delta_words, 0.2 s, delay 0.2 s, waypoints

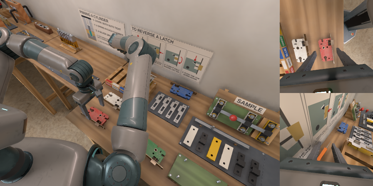R 46 621 733, 77 62 -15, -19 0 -98, 47. L -235 620 383, -3 100 -5, -53 -6 -85, 88. Base. Camera 1537, -1 78 63, 100 1 0

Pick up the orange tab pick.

R down 10 tipleft 1 open 1 L down 10 tipright 1 B500500501
